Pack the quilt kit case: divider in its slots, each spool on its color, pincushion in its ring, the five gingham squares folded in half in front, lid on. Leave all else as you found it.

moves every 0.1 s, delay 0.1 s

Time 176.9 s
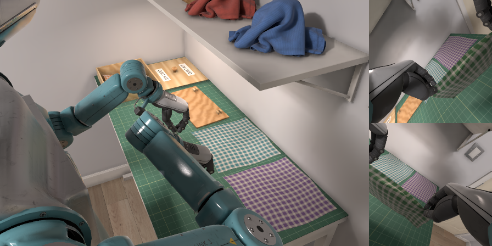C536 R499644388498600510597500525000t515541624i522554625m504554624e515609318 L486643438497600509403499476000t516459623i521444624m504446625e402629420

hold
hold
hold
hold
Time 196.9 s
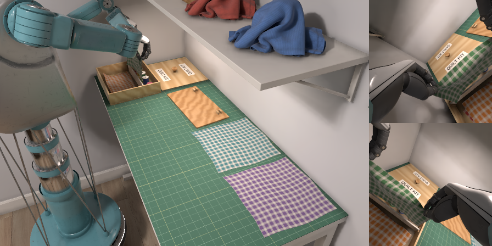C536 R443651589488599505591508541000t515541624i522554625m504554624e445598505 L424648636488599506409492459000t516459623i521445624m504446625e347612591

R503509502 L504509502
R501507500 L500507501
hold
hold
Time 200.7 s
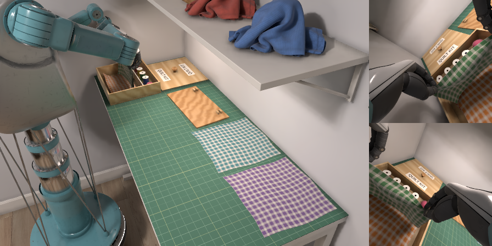C536 R430660583489599506591508541000t515541624i522554625m504554624e442605503 L410658629489599505409492459000t516459623i521445624m504446625e330624587

hold
hold
hold
hold
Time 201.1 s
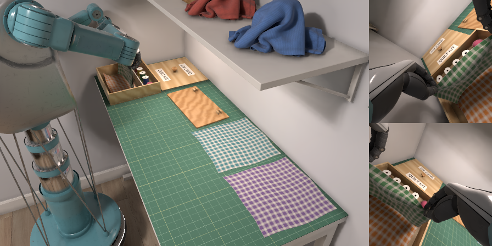C536 R430660583489599506591508541000t515541624i522554625m504554624e442605503 L410658629489599505409492459000t516459623i521445624m504446625e330624587

hold
hold
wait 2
R495497497 L494497497
R489495494 L488493494
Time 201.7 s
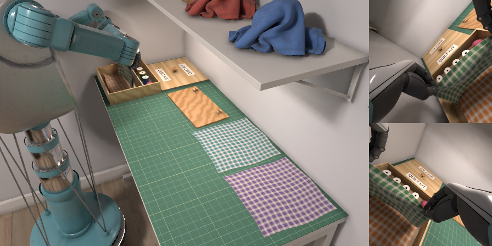C536 R430660583489599506591508541000t515541624i522554625m504554624e442605502 L410658629489599505409492459000t516459623i521445624m504446625e329624587

R485494491500500499500 L484492492
R484495491 L483494491500500500500
R484496492501500499500 L483495491501500499500
R484498492 L483497491
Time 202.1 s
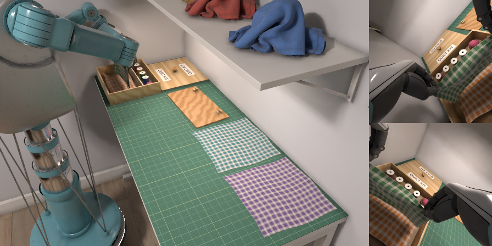C536 R424657580490599506591507541000t515541624i522554625m504554624e441606502 L403655626489599506409493459000t516459623i521445624m504446625e322626586

R483499491501501498500 L482498491501500498500
R483500491501501497500 L482500491501501497500
R483500492501500497500e494502503 L481501491501501497500
R483500492501500497500e494502504 L481501491501500497500e479507489
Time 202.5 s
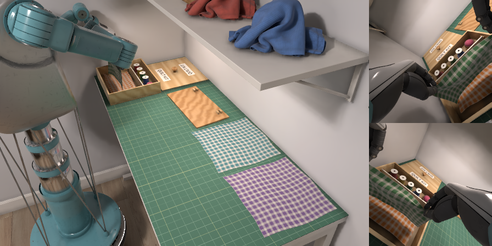C536 R417657577493599508591503541000t515541624i522554625m504554624e439608502 L395654623493599508409497459000t516459623i521445624m504446625e313629584

R483500492501500497500e493503503 L482500491501500497500
R483501492501500497500e492505503 L482501490501500498500
R484503492501500497500e492505502 L483503491501500498500
R486505493501501498500e492505502 L484507492501500498500
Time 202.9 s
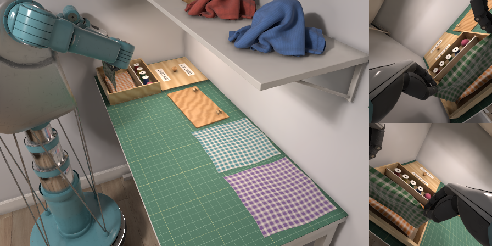C536 R410657574497599510591498541000t515541624i522554625m504554624e436610504 L388654619497600509409501459000t516459623i521445624m504446625e303631580

R491509496501501499500 L489512495
R497513498500500499500 L495517497
R502514501 L502518501
R506514503 L507517503
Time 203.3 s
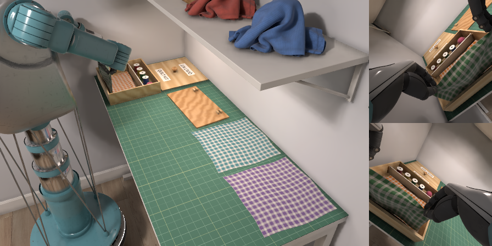C536 R407662572499599510592496540000t515541624i522554625m504554624e434612504 L384660618499599510409503459000t516459623i521444624m504446625e299632576

R510512505 L512513506
R513510506 L515509507
R514509506501500500500 L516508508501500499500
R514509505501500499500 L516509507501501498500
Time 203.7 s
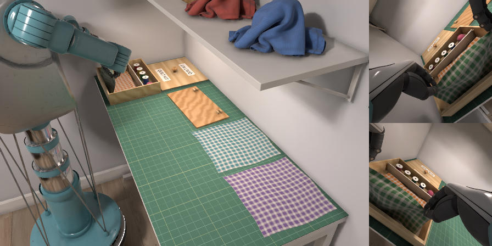C536 R411666574499599510592496540000t515541624i522554625m504554624e435612502 L389665620498599510409503459000t516459623i521444624m504446625e305633577

R512510505501500498500 L514511507501501497500
R512511506501500497500 L514512507502500497500
R511510506502500497500 L513512506502500497500
R510509504502501497500 L511510506502500497500
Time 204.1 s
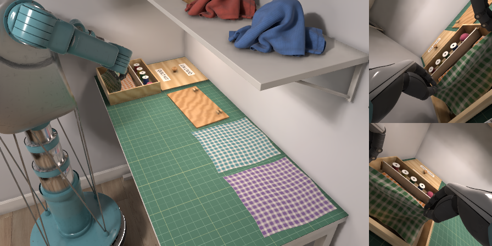C536 R417671576503599512591493540000t515541624i522554625m504554624e435613502 L395670623502599512409507460000t516459623i521444624m504446625e309634576

R506506502 L507506503
L503502501
hold
hold
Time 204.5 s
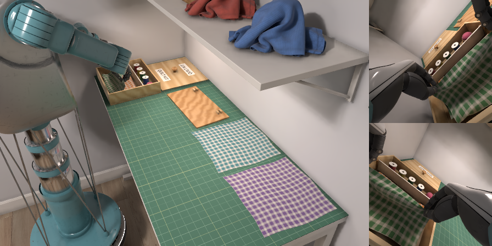C536 R419673577505599513592490539000t515541624i522554625m504554624e434613502 L398672624504599513409509460000t516459623i521444624m504446625e310634576

R505505502 L504505503500500499500
R509509504501499499500e501498501 L508511505
R511512505 L511514505501501499500
R511512506501500499500 L511514505501501498500
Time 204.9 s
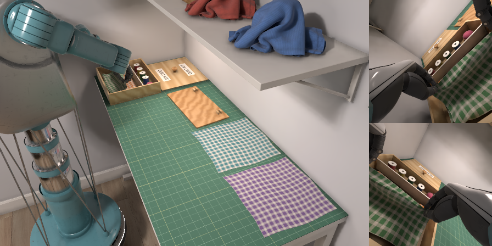C536 R422676579506599514591489540000t515541624i522554625m504554624e434613502 L401675625505599513409510461000t516459623i521444624m504446625e313634576

R510514505501500498500 L510514505501500498500
R509514505501500498500 L510514505501500498500
R509514504501500498500 L509515504501500498500
R509514504501500498500e491510497 L509515504501500498500
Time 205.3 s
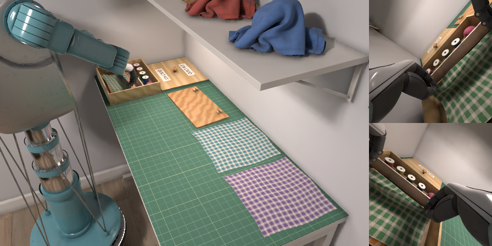C536 R426682581508599515591486539000t515541624i522554625m504554624e432614502 L405682627508599514409513461000t516459623i521444624m504446625e317634576

R507513503501500498500 L507513503501500498500
R505511502 L505510502501500498500
R503506502 L503506501
hold
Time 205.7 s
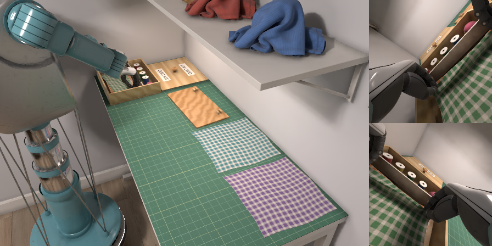C536 R429686582510598515591485539000t515541624i522554625m504554624e429617502 L408686628511598515409516461000t516459623i521444624m504446625e320634575

R500499500501500500500
hold
hold
R500501500
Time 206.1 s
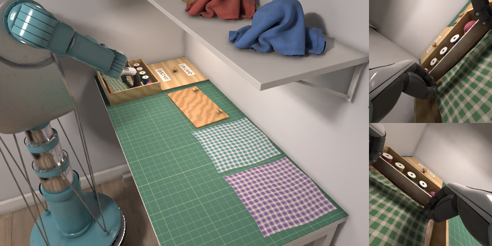C536 R429686582510598516591484539000t515541624i522554625m504554624e429617501 L408686628511598515409516461000t516459623i521444624m504446625e320634575

R500501500500501500500t501507497i499495498m499500500 Lt500495498i499504499m500501499
Rt500498500i499502500m500505501 L499501500t499503500i500498500m500496500
R499500500t500491501i500508501m500509502 Lt499509501i500493500m500491500
Rt500490501i500509500 Lt499511502i500492501m500491501
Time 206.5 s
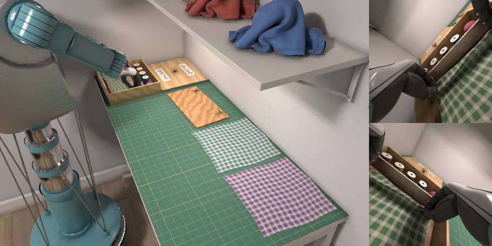C536 R428686582510598516591484538004t515538624i521557625m504558625e429617501 L408686628511598515409516461004t516462623i521443624m504443625e319634575

R500501500 L500500500500501500500i500494501
Ri500503500m500502500 Lt500504501
Lt500501500
hold
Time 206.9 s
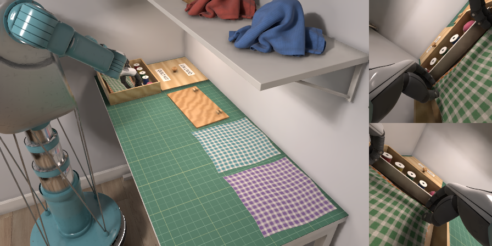C536 R428686582510598516591484538018t515530624i521563625m504563625e429617501 L408686628511598515409516462018t515470625i521437625m504437626e319634576

hold
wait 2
R499494499499500500500 L500494500500499501500
R499487499 L499488500499499502500
R499481499499500502500 L499482499499499503500
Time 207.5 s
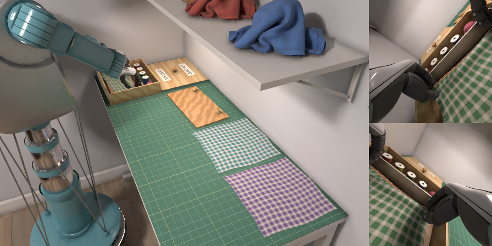C536 R428684581510598515591485539018t515530624i521563625m504563625e430617501 L407684628509598515409515461018t515470624i521437625m504437626e319634576

R499479499498500503500 L499479499499499503500
R498478499497499504500 L499477499498499504500
R498477500497499505500 L498477499497500505500
R498479500498500505500 L498479499497500505500
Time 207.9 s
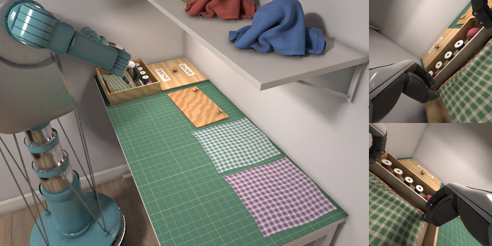C536 R427675581504599512591491540018t515530624i521563625m504563625e435614501 L407675628504599513409508460018t515470624i521437625m504437626e320633578

R498483499498500504500e508491502 L499483499498500504500
R499490499 L499490500499500503500
R500497500499500501500
hold
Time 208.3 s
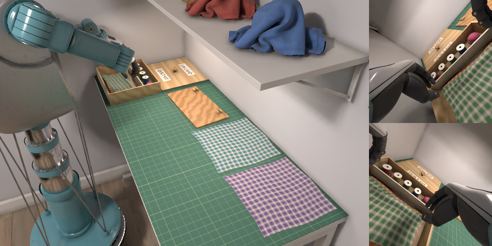C536 R426670581500599511592495540018t515530624i521563625m504563625e437612501 L406670627499599511408504460018t515470624i521437625m504437626e321631580

hold
hold
L496505498499499501500
L492511496497499503500
L489515495496499505500
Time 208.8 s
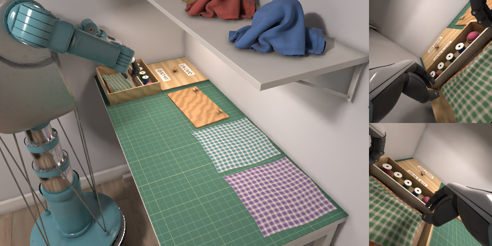C536 R427670581500599510592496540018t515530624i521563625m504563625e437612501 L404672627497600509409501459018t515470624i521437625m504437626e320631580

L488516495496500505500
L488517495496500506500
L488517495495499506500
L489518495496499504500
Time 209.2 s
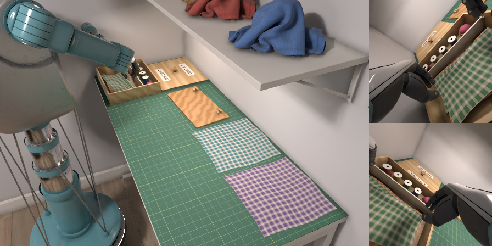C536 R426670581500599510592496540018t515530624i521563625m504563625e437612501 L399679625489599503409491459018t515470624i521437625m504437626e319632580

L491519496498500502500
L494519497499500501500
L496518498
R500500500 L497515498
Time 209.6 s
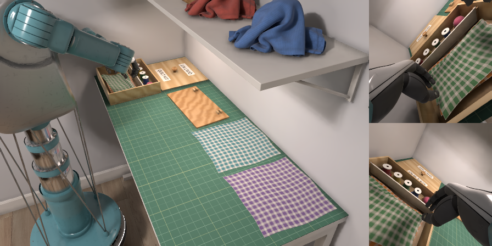C536 R426670581500599510592496540018t515530624i521563625m504563625e437612501 L396687623486599501410488459018t515470624i521437625m504437626e318633578

L498510499
L499505500
hold
hold
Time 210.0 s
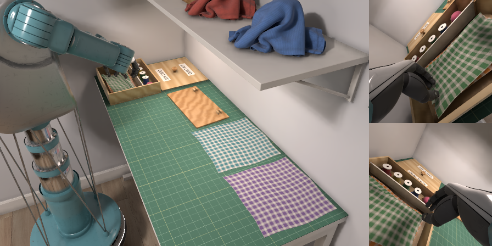C536 R426670581500599510592496540018t515530624i521563625m504563625e437612501 L395690623487599501410488459018t515470624i521437625m504437626e318633577

hold
L500500500
hold
L500501500
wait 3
L501501501
L503501501
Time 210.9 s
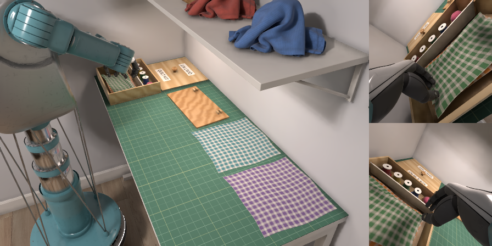C536 R426670581500599510592496540018t515530624i521563625m504563625e437612501 L395690623487599501410488459018t515470624i521437625m504437626e318633577

L504501502
L505501502
L505501502
L505501503
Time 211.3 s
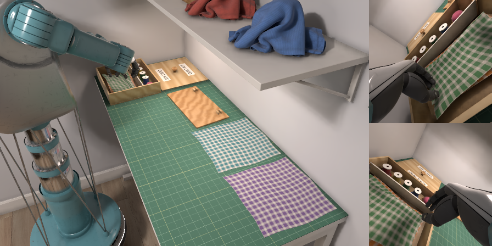C536 R426670581500599510592496540018t515530624i521563625m504563625e437612501 L397690624487599501410488459017t515470624i521438625m504437626e320632578

L505501503
L505501502i500498501
L505501502
L505501502
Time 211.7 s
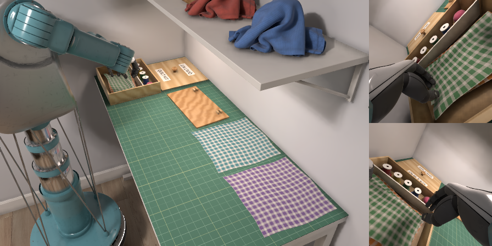C536 R426670581500599510592496540018t515530624i521563625m504563625e437612501 L399690625487599501410488459017t515470624i521438625m504437626e323632578

L505501503i501497501
L504501503
L503501502i501496501
hold
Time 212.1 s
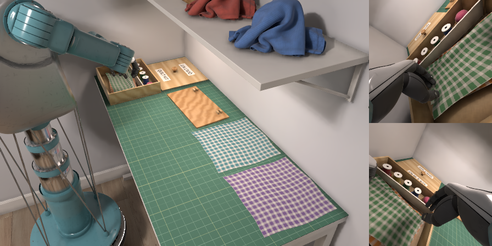C536 R426670581500599510592496540018t515530624i521563625m504563625e437612501 L401690626487599501410488459017t515470624i522438625m504437626e325631579

Li500495501
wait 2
L499501499i500495501
L497501498
L495501498
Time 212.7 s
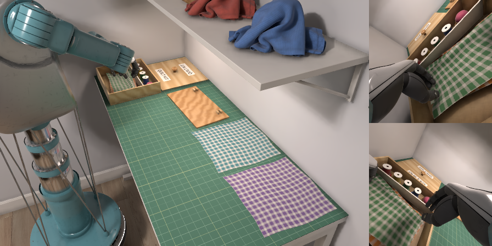C536 R426670581500599510592496540018t515530624i521563625m504563625e437612501 L401690625487599501410488459018t515469624i521436626m504437626e324631579

L495501498
L494501497i500498500
L493501497
L493501497i500501500
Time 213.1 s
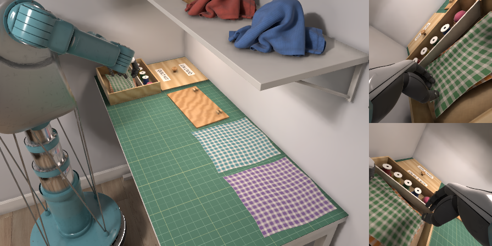C536 R426670581500599510592496540018t515530624i521563625m504563625e437612501 L399690625487599501410489459019t515469624i521433626m504437626e322632578

L494501498i500502500
L496501498
Li500502499
Li500502499
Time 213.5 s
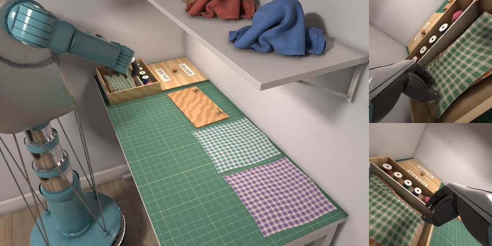C536 R426670581500599510592496540018t515530624i521563625m504563625e437612501 L397690624487599501410488459019t515470624i521435626m504437626e320633578

Li500502499
Li500502500
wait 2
L500496500
L500489500
